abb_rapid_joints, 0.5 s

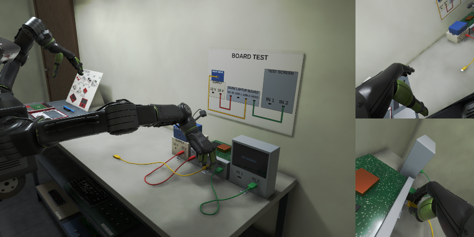R joints 106 42 -122 62 -108 86 -68, 597 -477 50, 8 -3 -100, 0 -100 3, 10, tips 15 33 124, 23 59 125, 7 59 125, -10 41 58, -20 38 54. L joints 142 41 -80 112 108 -104 73, 333 132 359, 0 0 -100, -100 0 0, 96, tips 15 12 123, 21 -106 124, 4 -106 125, -13 -107 122, -28 -104 102. Torso joints 327. Base. Camera -61 -1048 521, 63 71 -31, 75 -67 0
T_ROB_R: MoveAbsJ [106.3,41.9,-121.8,61.7,-107.8,86.0,-68.4], vmax, fine, tool0;
T_ROB_R: g_MoveTo 10.4;
T_ROB_R: Set_thumb [15.5,33.5,123.9];
T_ROB_R: Set_index [23.1,58.7,125.4];
T_ROB_R: Set_middle [6.7,59.0,124.7];
T_ROB_R: Set_ring [-9.6,41.0,57.5];
T_ROB_R: Set_little [-20.2,38.3,54.1];
T_ROB_L: MoveAbsJ [141.7,41.2,-79.9,111.5,107.9,-103.9,73.5], vmax, fine, tool0;
T_ROB_L: g_MoveTo 96.0;
T_ROB_L: Set_thumb [15.0,12.0,123.1];
T_ROB_L: Set_index [21.1,-105.6,124.2];
T_ROB_L: Set_middle [4.0,-106.2,125.3];
T_ROB_L: Set_ring [-12.6,-106.9,121.5];
T_ROB_L: Set_little [-28.2,-104.4,102.2];
Set_torso [327.3];
Set_base [0.0,0.0,0.0];

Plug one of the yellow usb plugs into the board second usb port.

T_ROB_R: MoveAbsJ [105.3,40.1,-121.4,58.2,-107.3,85.5,-69.6], vmax, fine, tool0;
T_ROB_R: g_MoveTo 0.0;
T_ROB_R: Set_thumb [21.7,76.4,99.9];
T_ROB_R: Set_index [19.4,35.2,114.2];
T_ROB_R: Set_middle [4.6,38.9,113.0];
T_ROB_R: Set_ring [-9.8,41.2,56.8];
T_ROB_R: Set_little [-19.4,38.2,54.5];
Set_base [0.1,0.0,0.0];
